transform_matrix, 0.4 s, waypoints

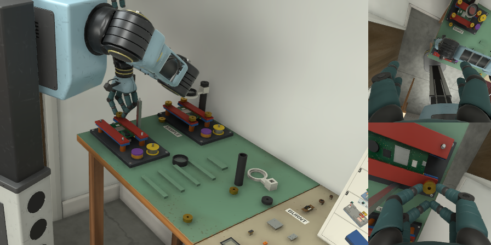R 421 33 67, 0 0 -100, 6 100 0, 19, tips 19 -18 131, 19 17 131, -19 7 127, -19 -6 127. L 397 108 438, 0 0 -100, 0 -100 0, 112, tips 19 66 131, 19 -66 131, -19 -66 131, -19 66 131. Base. Camera -737 -825 759, 79 42 -45, 50 -86 8
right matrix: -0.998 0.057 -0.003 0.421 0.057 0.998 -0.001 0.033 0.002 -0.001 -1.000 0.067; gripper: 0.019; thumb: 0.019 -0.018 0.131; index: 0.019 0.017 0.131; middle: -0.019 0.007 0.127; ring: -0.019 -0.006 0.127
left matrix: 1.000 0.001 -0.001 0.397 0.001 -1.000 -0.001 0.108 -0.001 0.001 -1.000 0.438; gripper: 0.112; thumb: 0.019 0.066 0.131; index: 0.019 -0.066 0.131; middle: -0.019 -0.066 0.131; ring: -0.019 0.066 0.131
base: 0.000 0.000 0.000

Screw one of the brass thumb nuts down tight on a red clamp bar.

right matrix: -0.998 0.064 -0.002 0.422 0.064 0.998 -0.002 0.034 0.002 -0.002 -1.000 0.067; gripper: 0.027; thumb: 0.019 -0.023 0.131; index: 0.019 0.022 0.130; middle: -0.019 0.011 0.127; ring: -0.019 -0.011 0.127
left matrix: 1.000 0.001 -0.002 0.397 0.001 -1.000 0.000 0.108 -0.002 0.000 -1.000 0.438
